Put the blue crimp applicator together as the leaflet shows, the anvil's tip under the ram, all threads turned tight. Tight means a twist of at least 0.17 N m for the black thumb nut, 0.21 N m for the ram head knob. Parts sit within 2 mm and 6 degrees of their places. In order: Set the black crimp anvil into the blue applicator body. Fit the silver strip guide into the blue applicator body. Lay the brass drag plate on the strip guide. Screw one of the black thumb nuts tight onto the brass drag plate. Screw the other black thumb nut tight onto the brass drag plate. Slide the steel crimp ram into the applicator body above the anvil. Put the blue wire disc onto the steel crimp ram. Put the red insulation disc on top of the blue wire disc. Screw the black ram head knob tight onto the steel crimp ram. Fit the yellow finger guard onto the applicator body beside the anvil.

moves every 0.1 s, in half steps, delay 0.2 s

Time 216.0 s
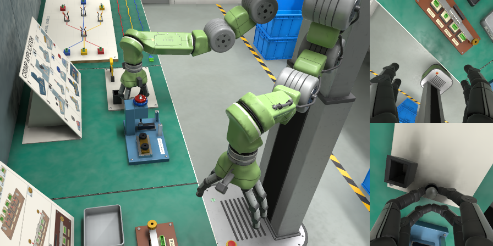C539 R469719541500600500584500554020t519483645i518519645m482505641r482495641e543654561 L540677389500600500418500557126t518574647i518426647m482426647r482574647e582636450

R518422459500434500500
R522418451500418500500
R522416449500408500500
R522418451500404498500
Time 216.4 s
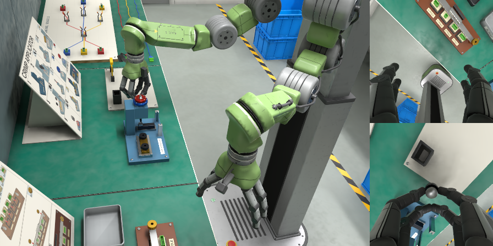C539 R471705534500600500561501579020t519483645i518519645m482505641r482495641e544651559 L540677389501600500418500557126t518574647i518426647m482426647r482574647e582636450

R524420452500404498500
R525424446500404500500
R526432438500408500500
R527450432500420498500
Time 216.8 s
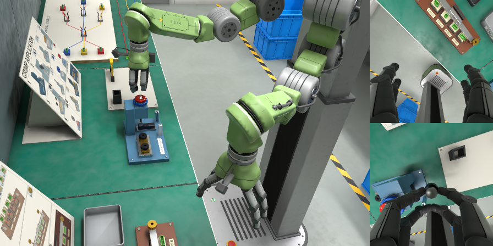C539 R475689524500600500497500600020t519483645i518519645m482505641r482495641e544642556 L540677389501600500418500557126t518574647i518426647m482426647r482574647e582636450

R524470437500438498500
R520492451500456500500
R512502468498474500500
R509504487498488500500
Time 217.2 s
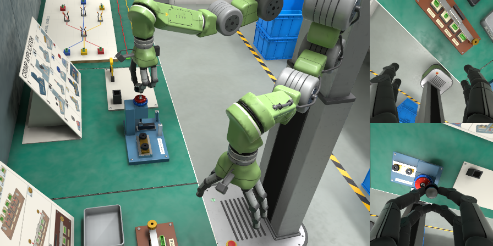C539 R480680510500600501447499585020t519483645i518519645m482505641r482495641e544634551 L540677389500600500418500557126t518574647i518426647m482426647r482574647e582636450

Re500488498
R501498504
hold
hold
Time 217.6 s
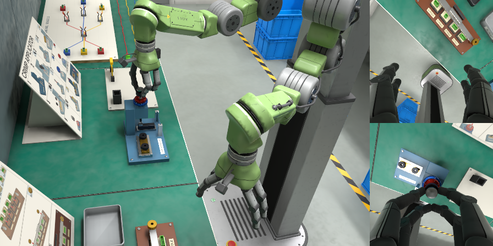C539 R481681507500600500440500580020t519483645i518519645m482505641r482495641e544633549 L540677389500600500418500557126t518574647i518426647m482426647r482574647e582636450

R502500502
R502504502500500498500
R504506503
R504506503
R502506502
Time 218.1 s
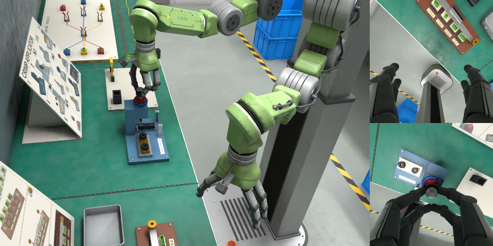C539 R481681507501600500440500580020t519483645i518519645m482505641r482495641e544633549 L540677389500600500418500557126t518574647i518426647m482426647r482574647e582636450

R502508502
hold
hold
R505500495500546500500
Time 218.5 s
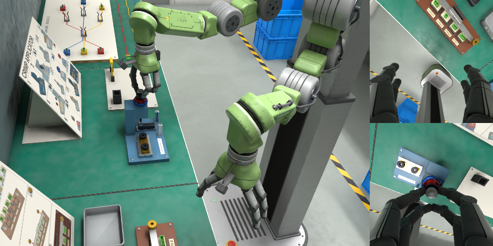C539 R481683507501600500440500580020t519483645i518519645m482505641r482495641e544634549 L540677389500600500418500557126t518574647i518426647m482426647r482574647e582636450

R507500487500592500500
R505500485500614500500
R503500484500614500500
R499500485500614500500
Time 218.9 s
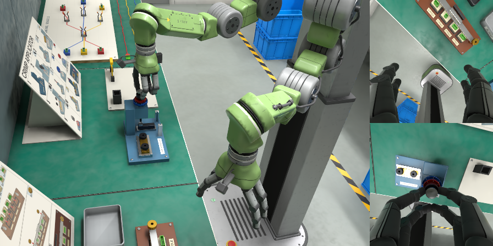C539 R482683506501600500468500595020t518483645i518519645m482505641r482495641e544635549 L540677389500600500418500557126t518574647i518426647m482426647r482574647e582636450

R494500487500614500500
R492500488500614500500
R490500490500616500500
R487500493500614500500
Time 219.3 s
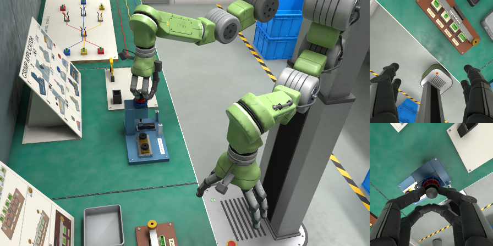C539 R482683502501600500547500588020t518483645i518519645m482505641r482495641e542640546 L540677389500600500418500557126t518574647i518426647m482426647r482574647e582636450

R487500495500614500500
R486500499500614500500
R485500503500614500500
R486500508500614500500e486506497
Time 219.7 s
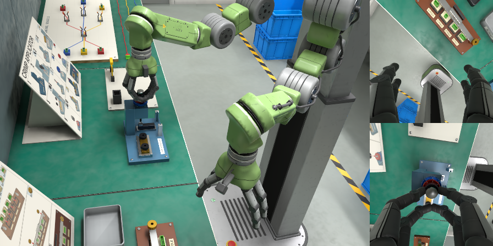C539 R478683500500600500597500525020t518483645i518519645m482505641r482495641e538643544 L540677389500600500418500557126t518574647i518426647m482426647r482574647e582636450

R488500510500616502500e490502500
R489500514500614502500e491500502
R491500517498614500500e493500505
R495500517498614500500e495498507
